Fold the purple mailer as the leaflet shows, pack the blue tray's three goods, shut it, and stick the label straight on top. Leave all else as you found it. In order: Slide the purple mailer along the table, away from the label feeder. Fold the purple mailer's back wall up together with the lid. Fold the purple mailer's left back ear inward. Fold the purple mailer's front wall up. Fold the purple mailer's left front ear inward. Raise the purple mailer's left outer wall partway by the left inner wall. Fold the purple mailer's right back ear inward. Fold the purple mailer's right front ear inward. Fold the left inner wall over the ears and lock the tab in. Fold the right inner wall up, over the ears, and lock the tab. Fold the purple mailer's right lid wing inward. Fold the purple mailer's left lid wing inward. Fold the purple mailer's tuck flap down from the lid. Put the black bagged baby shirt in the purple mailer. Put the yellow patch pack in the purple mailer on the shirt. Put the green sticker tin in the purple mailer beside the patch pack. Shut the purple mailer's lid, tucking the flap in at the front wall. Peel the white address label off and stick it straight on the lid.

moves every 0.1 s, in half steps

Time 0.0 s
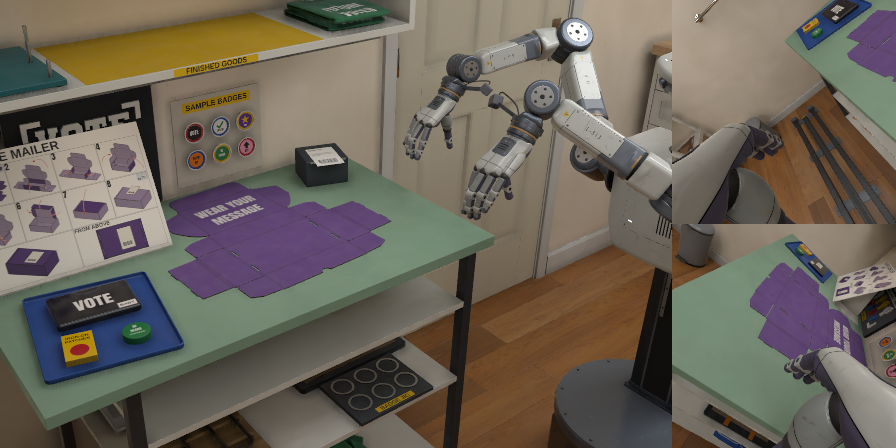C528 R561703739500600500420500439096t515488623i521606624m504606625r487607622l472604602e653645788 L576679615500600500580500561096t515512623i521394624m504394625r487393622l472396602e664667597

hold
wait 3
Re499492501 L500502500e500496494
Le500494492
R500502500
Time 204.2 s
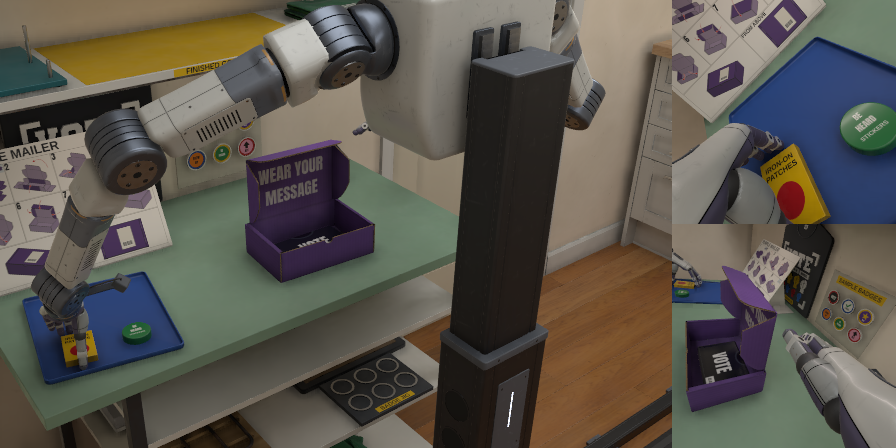C528 R536687703483590460402489515029t556604574i527643597m504653602r482645597l460623585e627644666 L379731563500600500540500408096t515513623i521396625m504390624r488394621l473398604e425615522

Lt500499500i500499499m500504501
Lm500503502
Li500496499
Li500500501
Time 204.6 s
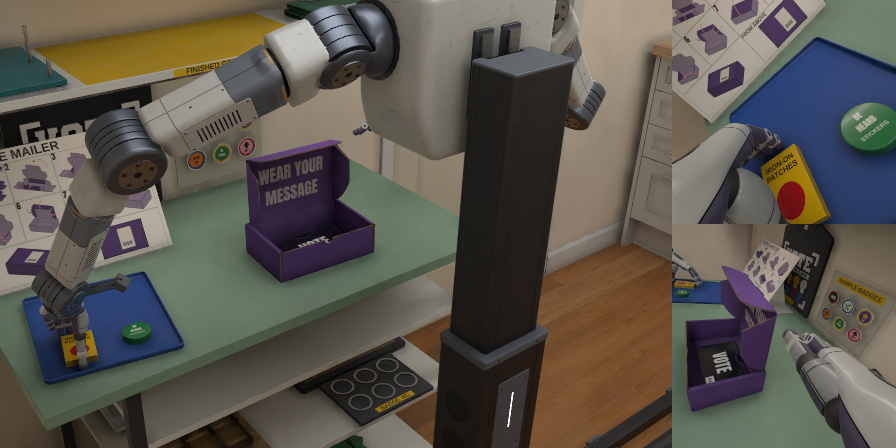C528 R536687703483590460402488515029t556604574i527643597m504653602r482645597l460623585e627644666 L379731563500600500540500408096t515511623i521394624m504393625r488393622l473398604e425615522

Lt500491501m500506500r500505500l500505503
Lt500490501i500504501
Lt500491501m500505500r500505500l500505503
Lt500493500i500507500m500506500r500505500l500505502
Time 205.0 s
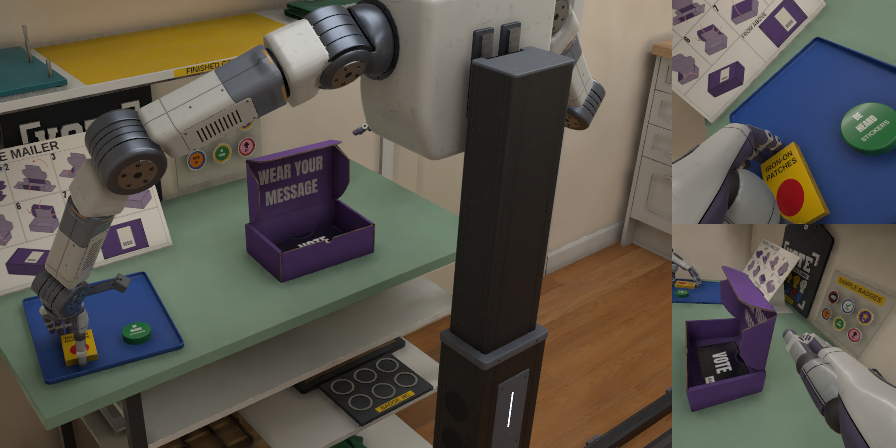C528 R536687703483590460402489515029t556604574i527643597m504653602r482645597l460623585e627644666 L379731563500600500540500408089t515501624i521398625m504397625r488399622l473405607e425615522

Lt500493500i500506500m500506500r500505500
Lt500494500i500506500m500506500r500505500l500502501
Lt500498500i500500501m500506500r500501500l500508501
Lm500506501
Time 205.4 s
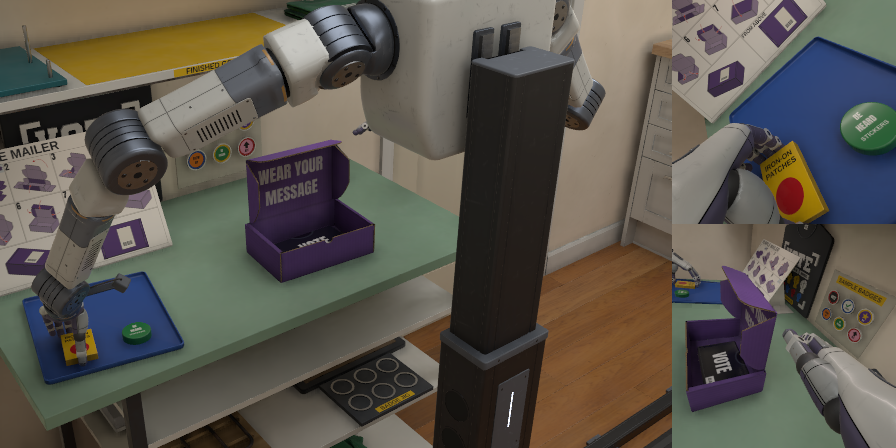C528 R536687703483590460402489515029t556604574i527643597m504653602r482645597l460623585e627644666 L379731563500600500540500408083t516499624i521401625m504402624r488402621l473412609e425615522

Lt500496501i500503501m500501501l500503501
Lt500490501i500506501m500502501r500501500l500493499
Lt500484500i500508500m500503500r500502500
Lt500482500i500508501m500504501l500496499
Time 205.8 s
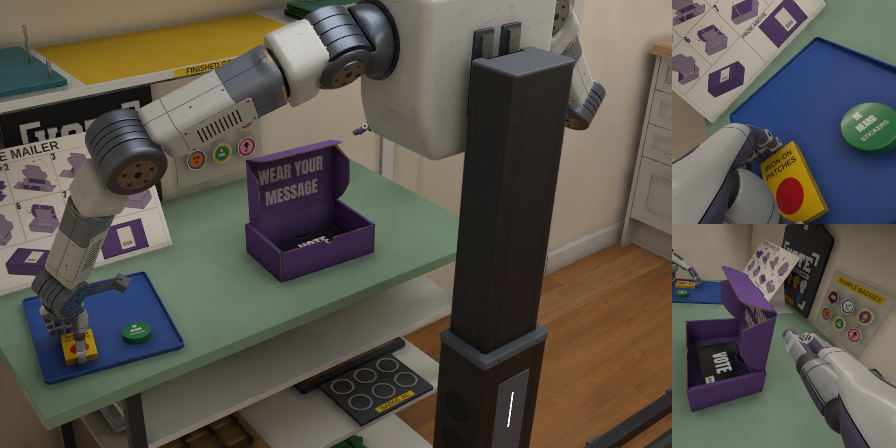C528 R536687703483590460402488515029t556604574i527643597m504653602r482645597l460623585e627644666 L379731563500600500540500408080t515497624i521403625m504402625r488402621l473408608e425615522

Li500508501m500505500r500503500
Li500509501
hold
Lr500503501
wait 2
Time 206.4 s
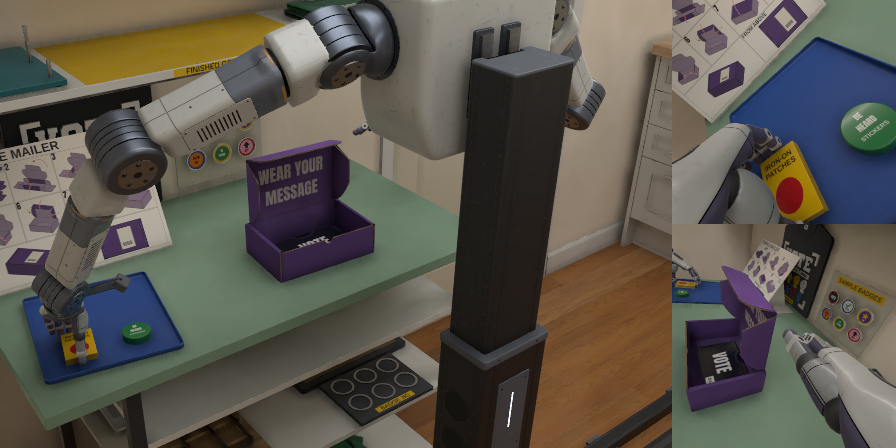C528 R536687703483590460402489515029t556604574i527643597m504653602r482645597l460623585e627644666 L379731563500600500540500408080t516497624i521403625m504402625r487403622l472407608e425615522

L500472500
L503440503
L513412509500498500500
L534410523500496500500
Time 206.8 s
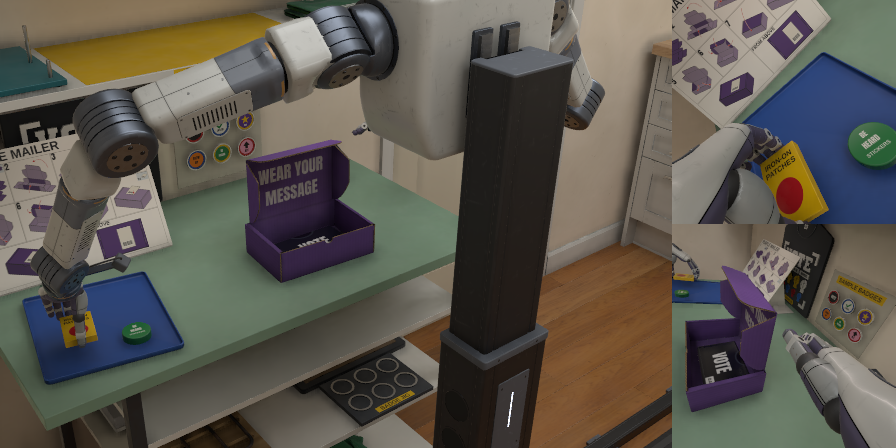C528 R536687703484590460402489515029t556604574i527643597m504653602r482645597l460623585e627644666 L381719564500600500541500409080t516497624i521403625m504403625r487403622l472407608e424605516

L554414536500494500500
L567430548501494499500
L563458544501496499500
L551484536
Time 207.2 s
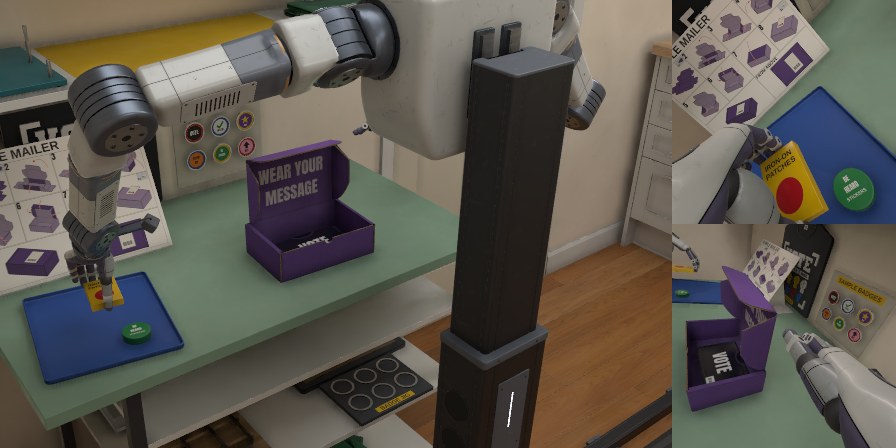C528 R536687703483590460402488515029t556604574i527643597m504653602r482645597l460623585e627644666 L393707573500600500544500410080t516497624i521403625m504403625r487403622l472407608e427594508

L541498527500498500500
L538500527
L542498528501498499500
L561498543501496499500e506520497
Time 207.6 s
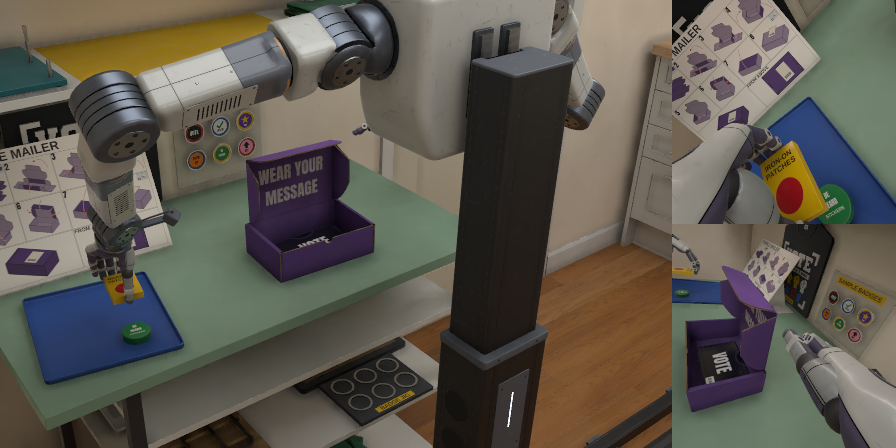C528 R536687703483590460402489515029t556604574i527643597m504653602r482645597l460623585e627644666 L401706578500600500545500411080t516497624i521403625m504403625r487403622l472407608e428595506

L582498559500496500500e507530498
L599500567500496500500e506538503
L598496571500494500500e501542514
L598498568500494500500
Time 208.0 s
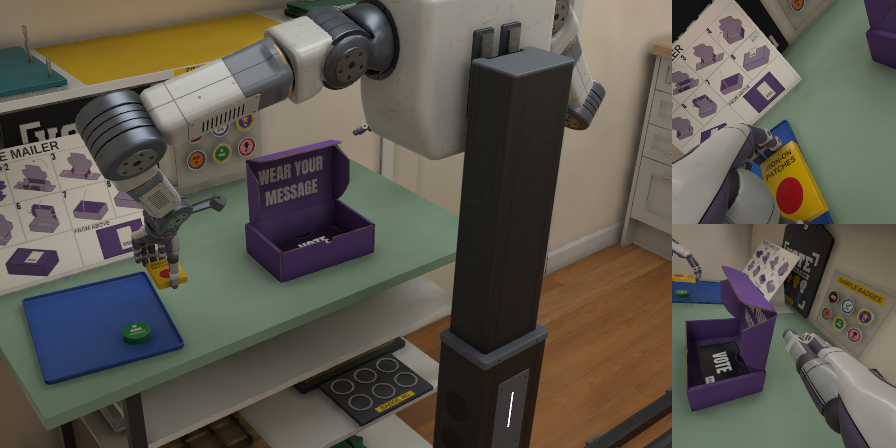C528 R536687703483590460402489515029t556604574i527643597m504653602r482645597l460623585e627644666 L418706590500600500548500412080t516497624i521403625m504403625r487403622l472407608e429602507

L598498568500496500500
L598498568500496500500
L599498569500496500500
L598498568500496500500
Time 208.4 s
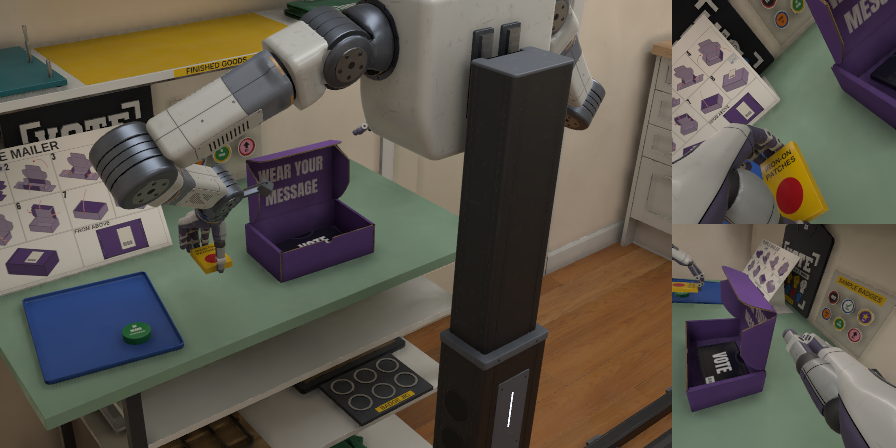C528 R536687703484590460402489515029t556604574i527643597m504653602r482645597l460623585e627644666 L440706606500600500551500414080t516497624i521403625m504403625r487403622l472407608e430616513

L601498568500496500500
L601498568500496500500e525588558
L599500567e531586567
L598500568500498500500e539584573
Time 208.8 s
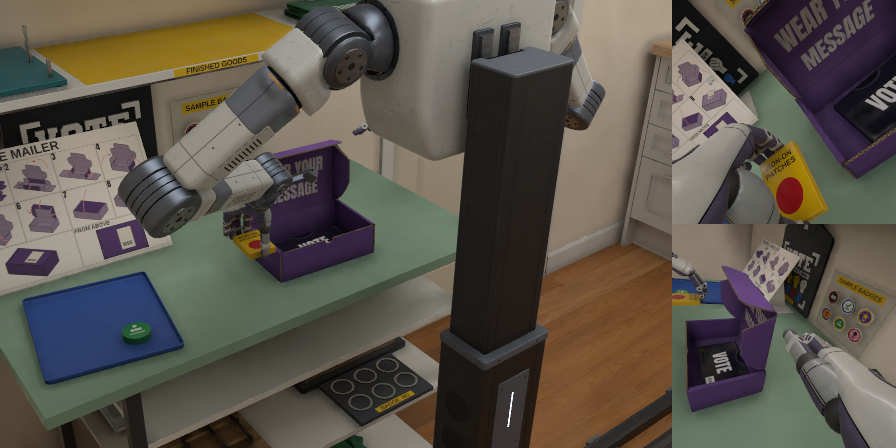C528 R536687703484590460402489515029t556604574i527643597m504653602r482645597l460623585e627645666 L460705619500600500553500415080t516497624i521403625m504403625r487403622l472407608e435634525

L599500567500498500500e547582576
L601500568500498500500e554578580
L601500568500498500500e562574584
L599500569500498500500e566566585
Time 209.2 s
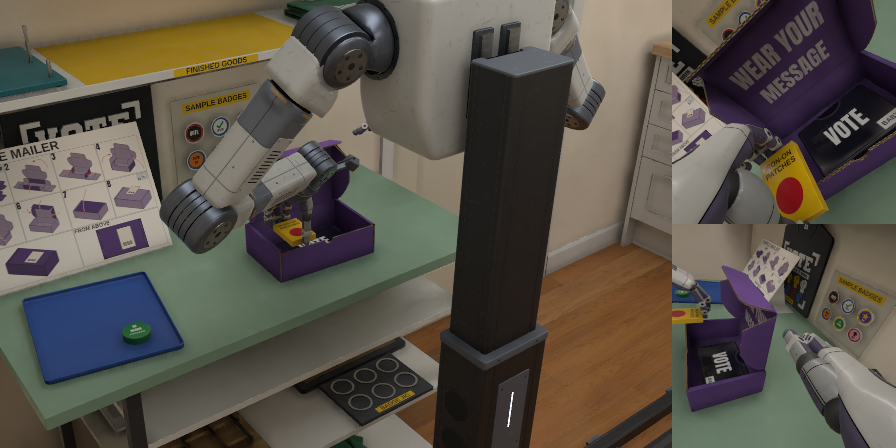C528 R536687703484590460402489515029t556604574i527643597m504653602r482645597l460623585e627644666 L481705633500600500555500416080t516497624i521403625m504403625r487403622l472407608e446650541

L591502570500498500500e566554585
L541506570500498500500e541528570
L483514569e508504553
L438520562e485488535
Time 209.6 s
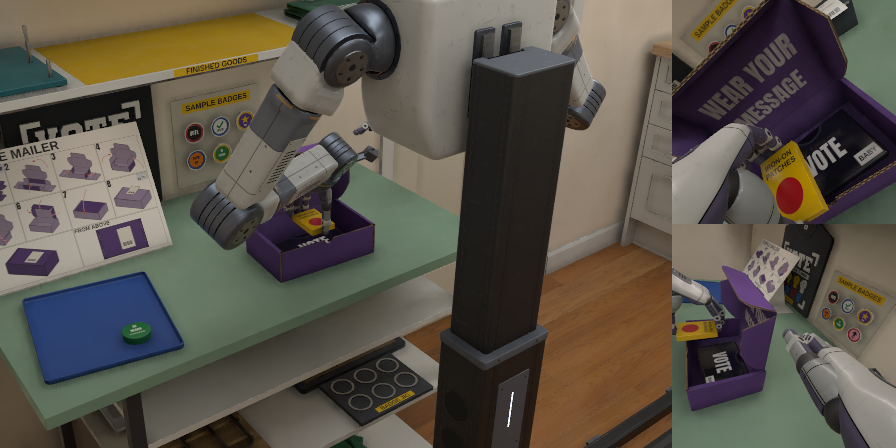C528 R536687703483590460402488515029t556604574i527643597m504653602r482645597l460623585e627644666 L488707646499600500556500417080t516497624i521403625m504403625r487403622l472407608e454657555

L426526554e478486524
L445542534e491494513
L472562515e504504504
L494568503e516510501
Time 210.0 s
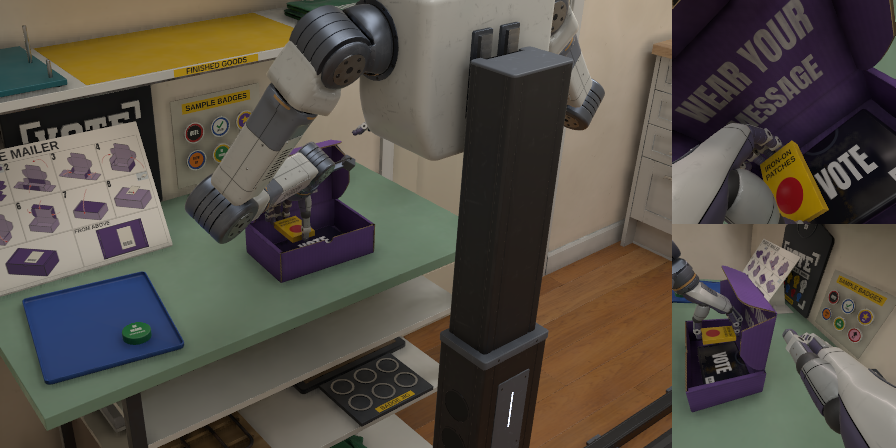C528 R536687703484590460402489515029t556604574i527643597m504653602r482645597l460623585e627645666 L476717654500600499556500417080t516497624i521403625m504403625r487403622l472407608e453655559

L501562501i500510502r501502500e518510501
L501550499e516508501
L499540499
L500522500
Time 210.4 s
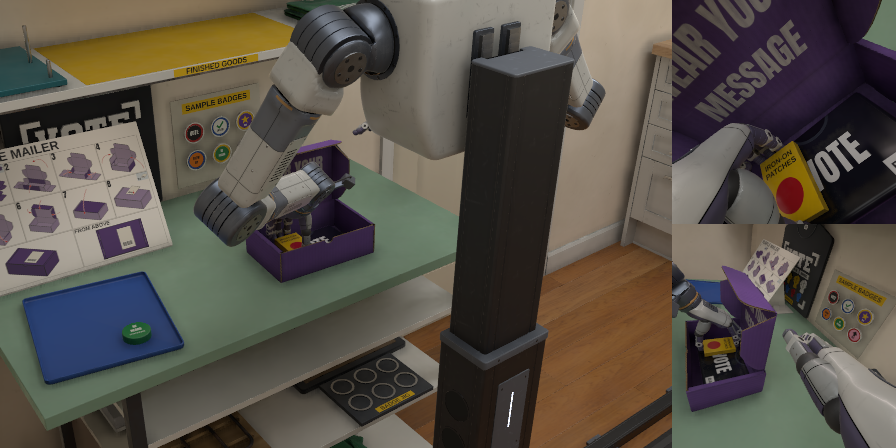C528 R536687703483590460402489515029t556604574i527643597m504653602r482645597l460623585e627644666 L476726654500600500556500417080t516497624i521403626m504403625r488403622l472407608e456657559

L501508501
hold
hold
hold
Lt500491500i500505500m500502500r500501500
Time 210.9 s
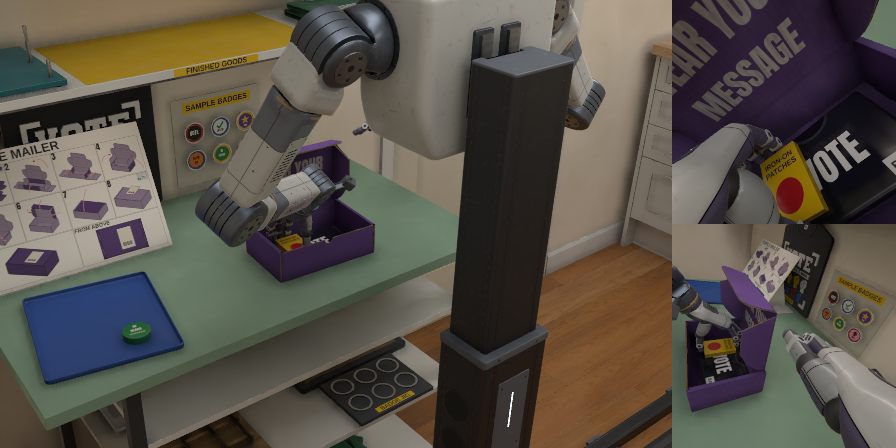C528 R536687703483590460402489515029t556604574i527643597m504653602r482645597l460623585e627644666 L477727654500600500556500417080t516497624i521403626m504403625r488403622l472407608e456657560

Lt500499500i500501500m500501500r500501500
Lt500502500i500498500m500498500r500498500l500498499
Lt500504500i500499501m500496500r500496500l500496498
Lt500510500i500493499m500490500r500493500l500492496
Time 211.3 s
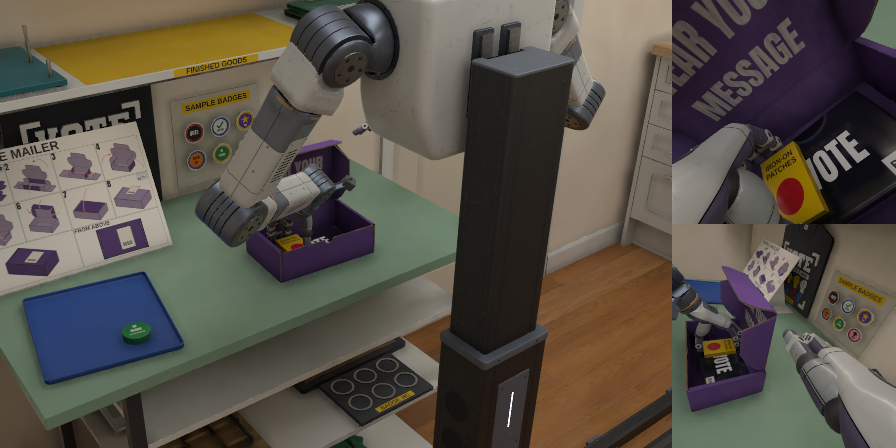C528 R536687703483590460402489515029t556604574i527643597m504653602r482645597l460623585e627644666 L477727654500600500556500417086t515501624i521401626m504400625r488400622l473407608e456657560

Lt500513498i500490497m500488499r500493500
Lt500509499i500492497m500489499
Li500499500m500498500l499494497
L500484500m500504501l499494497
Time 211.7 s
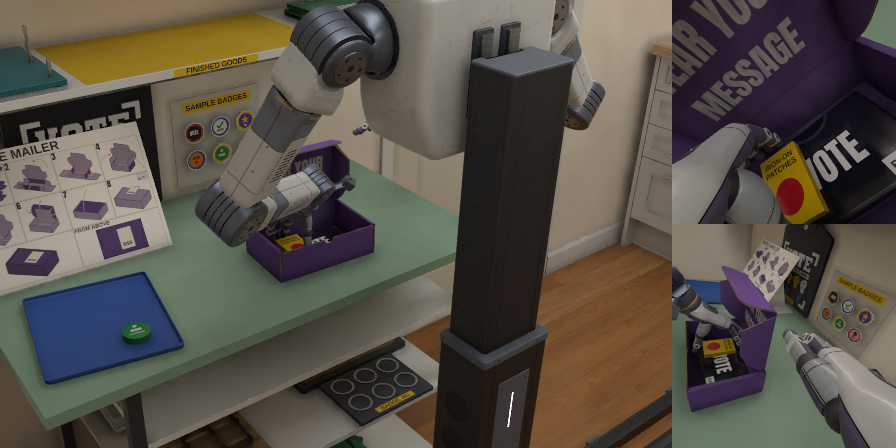C528 R536687703483590460402489515029t556604574i527643597m504653602r482645597l460623585e627644666 L477727654500600500556500417096t515512623i521393623m504390624r488394622l473402605e456657560

L500452500l499494497
L499422501
L499412499e473482500
L514422488t500499500m500501500e480488498
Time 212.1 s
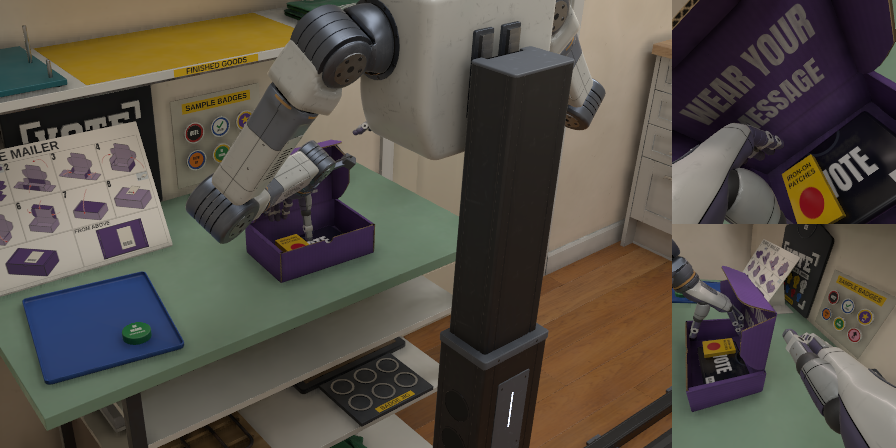C528 R536687703483590460402489515029t556604574i527643597m504653602r482645597l460623585e627644666 L476714654500600500556500417096t515512623i521395624m504394625r488394622l472397603e453655559

L545444468e500502489
L570466445e516514474
L576478426500498500500e521516462
L543488420500496500500
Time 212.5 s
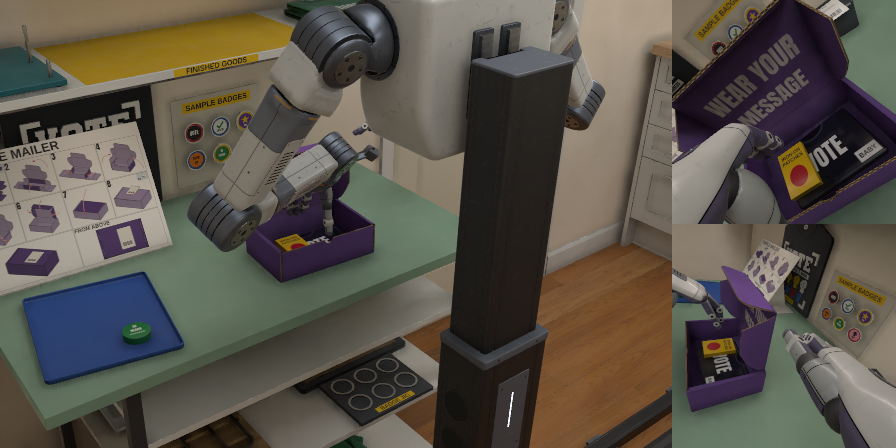C528 R536687703483590460402489515029t556604574i527643597m504653602r482645597l460623585e627645666 L488705644500600500556500417096t515511623i521395624m504394625r488394622l472396603e454657554

L480496422500494500500
L422502428500494500500
L399504432499494499500e437442418
L398502434499492499500e440434423
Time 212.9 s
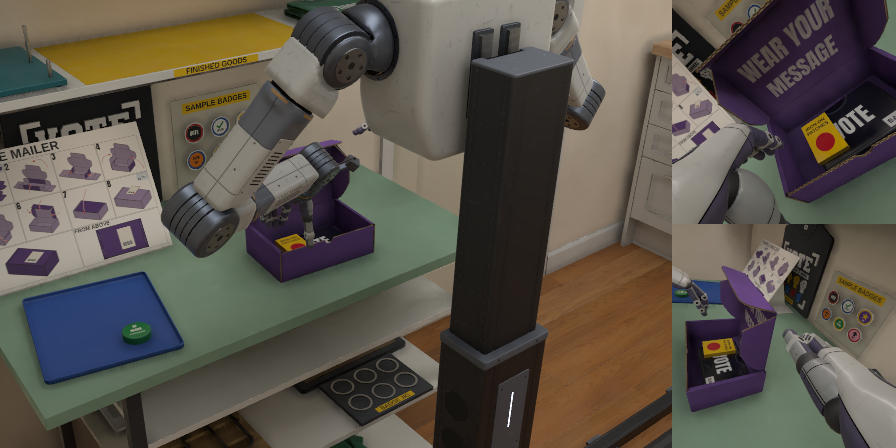C528 R536687703483590460402489515029t556604574i527643597m504653602r482645597l460623585e627645666 L475705627500600500560500420096t515511623i521395624m504394625r488394622l472396603e447650539

L399502432500492500500e447430424
L402502432500492500500e454426426
L402504432500494500500
L402506432500492500500
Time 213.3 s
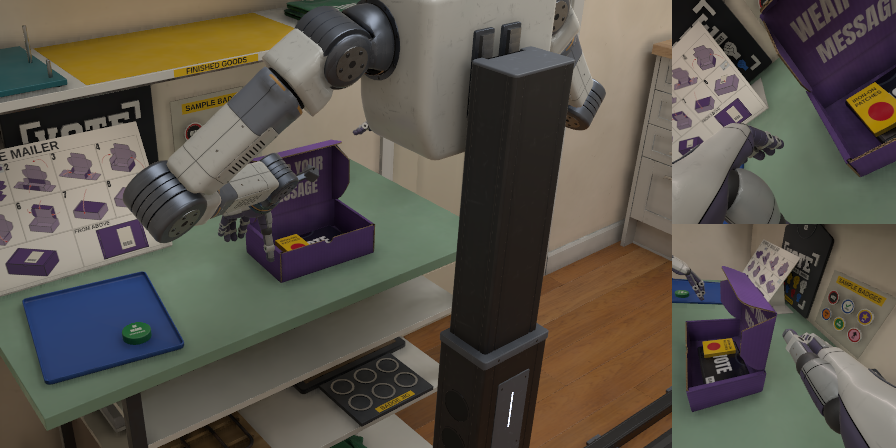C528 R536687703483590460402488515029t556604574i527643597m504653602r482645597l460623585e627644666 L458705615500600500564500423096t515511623i521395624m504394625r488394622l472396603e437635523

L402512429500492500500
L402514429500490500500
L403516428500492500500
L405516429500492500500
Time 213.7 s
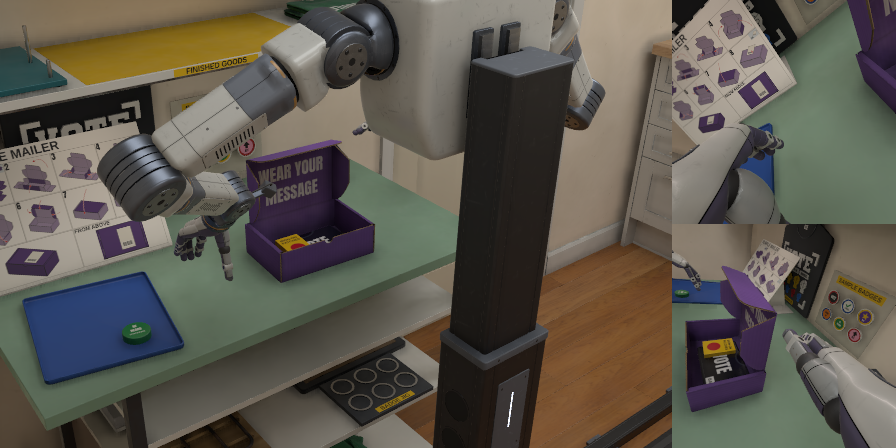C528 R536687703483590460402488515029t556604574i527643597m504653602r482645597l460623585e627645666 L436708599500600500568500427096t515511623i521395624m504394625r488394622l472396603e433620512

L405516429499492501500
L405516429499490501500
L405516429500490500500e491448483
L405516429500492500500
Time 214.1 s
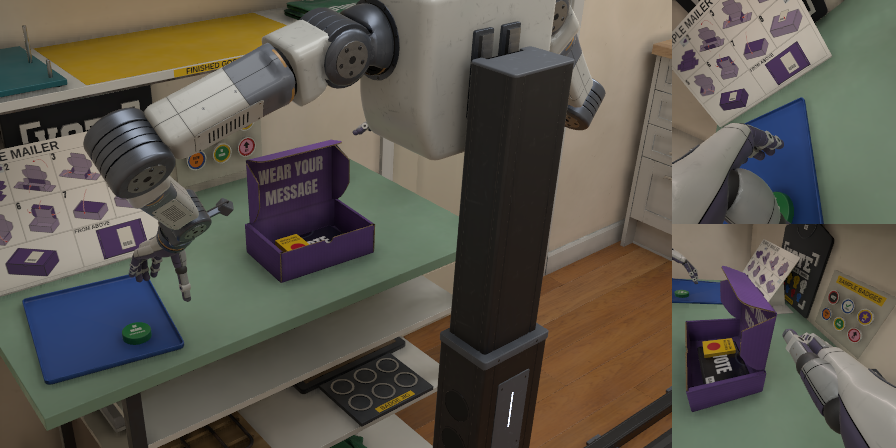C528 R536687703483590460402488515029t556604574i527643597m504653602r482645597l460623585e627644666 L416712584500600500573500432096t515511623i521395624m504394625r488394622l472396603e431608507

L405516429500492500500
L424514441500492500500
L459506468
L488502492
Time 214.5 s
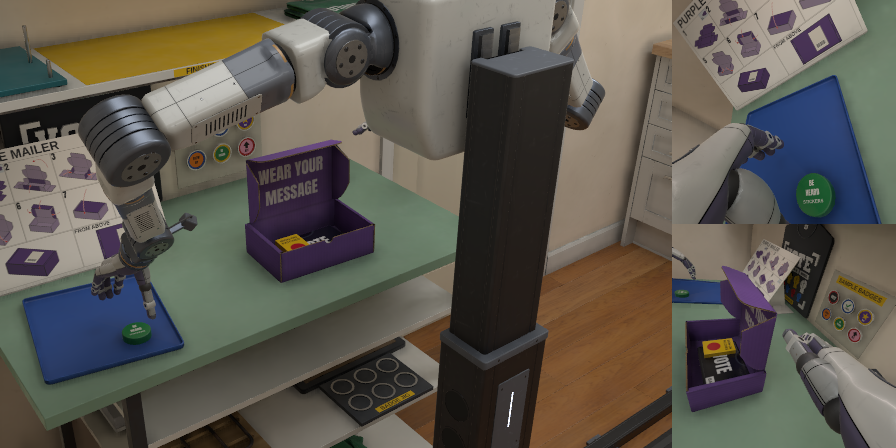C528 R536687703483590460402489515029t556604574i527643597m504653602r482645597l460623585e627644666 L404714575500600500576500435096t515511623i521395624m504394625r488394622l472396603e430603505

hold
L501500501
hold
L500502500t500495501i500503501m500504500r500504500l500502501
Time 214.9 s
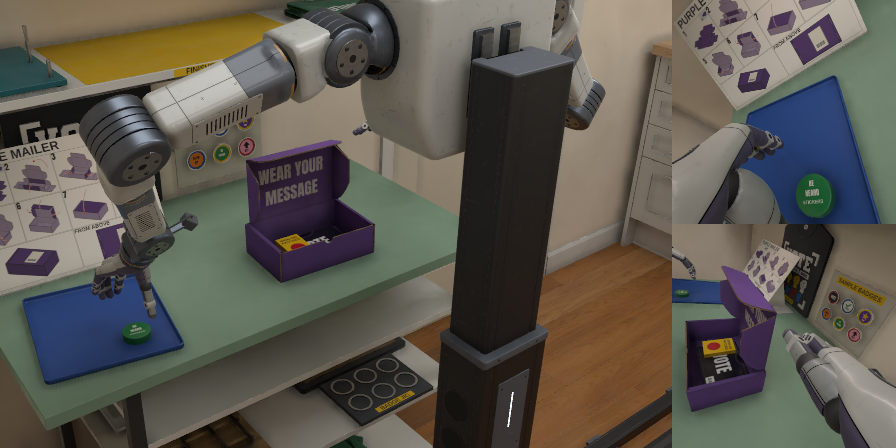C528 R536687703483590460402489515029t556604574i527643597m504653602r482645597l460623585e627644666 L404714575500600500576500435096t515511623i521395624m504394625r488394622l472396603e430603505

L499522501t500490501i500512501m500513500r500512500l500509505
L500550503r500512500l500507504
L502564504t499493500i500511499m500511500r500511500l500504502
L500558503t499493500i500503499r500505500l500503501
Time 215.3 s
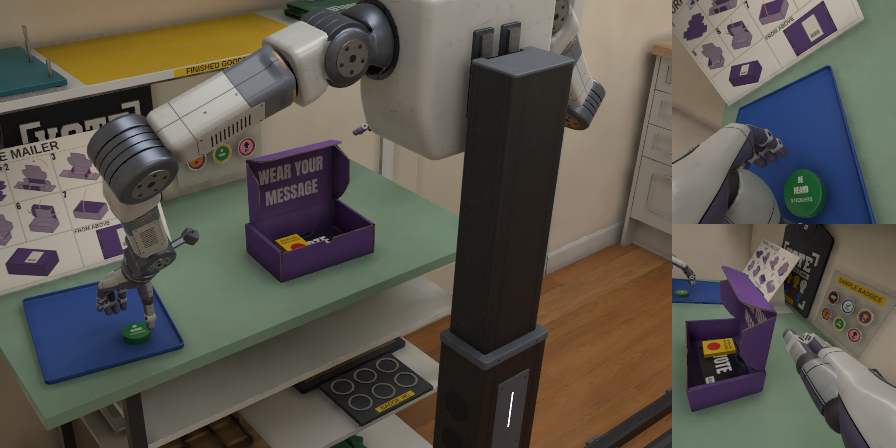C528 R536687703483590460402489515029t556604574i527643597m504653602r482645597l460623585e627644666 L404723575500600500576500435077t515500624i521409625m504408625r488408622l472405607e432611506

L500552500i501500500m500501500r500503500l500504502
L501548499i500501500m500501500
L500532500
L499514501
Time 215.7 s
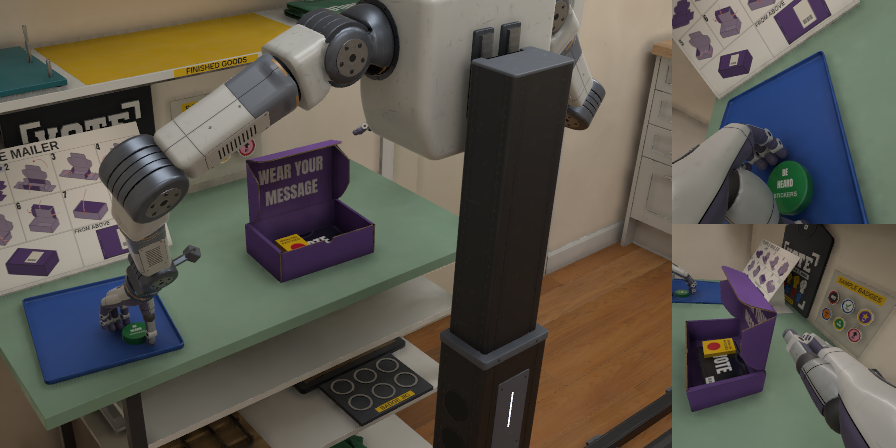C528 R536687703483590460402489515029t556604574i527643597m504653602r482645597l460623585e627644666 L404731575500600500576500435072t515496624i521410625m504410625r488409622l472408608e434619508

hold
hold
Lt500495500i500505500m500504500r499504500l500504501
Lt500494500i500506500m500505500r499505500l500507501
Li500506500r500505500
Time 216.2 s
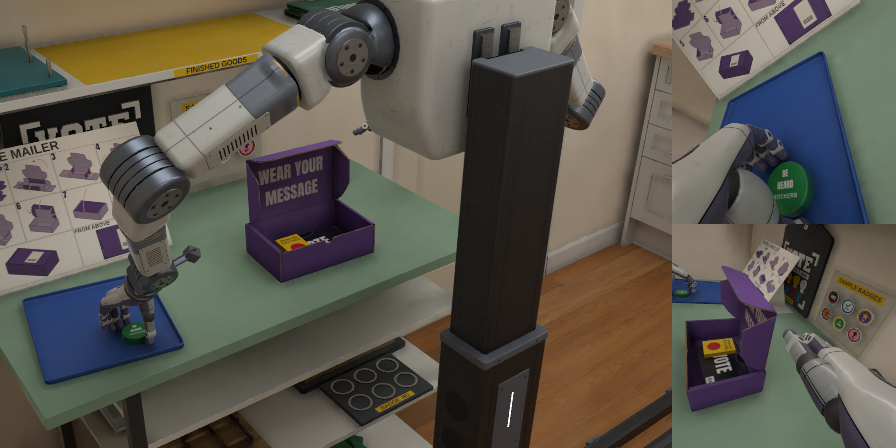C528 R536687703483590460402489515029t556604574i527643597m504653602r482645597l460623585e627644666 L403731575500600500576500435065t514494624i521414625m504413625r487412622l472412609e435619508

Lt501494500i500506500m500505500r500505500l500505500
Lt501494500i500506500m500505500r500505500l500504500
Lt500494500i500506500r500505500l500504500
Lt500495500i500505500m500504500r500505500l500504500
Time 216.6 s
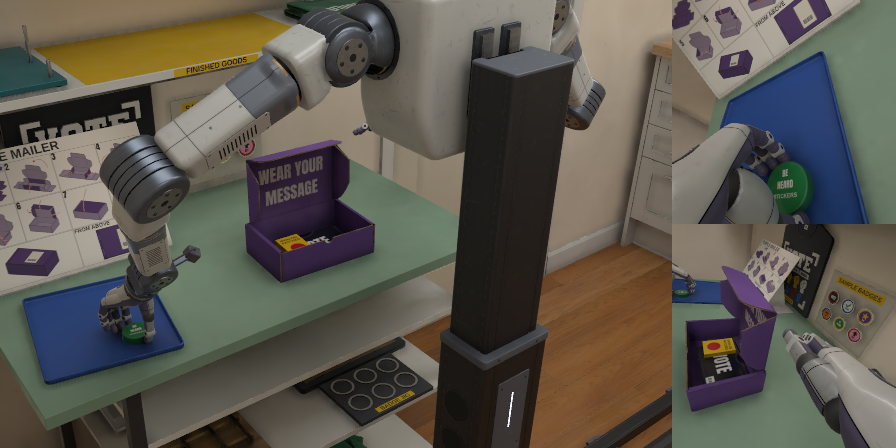C528 R536687703483590460402488515029t556604574i527643597m504653602r482645597l460623585e627644666 L404731575500600500576500435054t515489624i521420625m504419625r487418622l472419609e435619508

Lt500495500i500505500m500504500r500505500l500504500
Lt500500501i500500501m500504500r500505500l500504500
Li500499500m500504500r500505500l500504500
Lt500497500i500501500m500499500l500502500
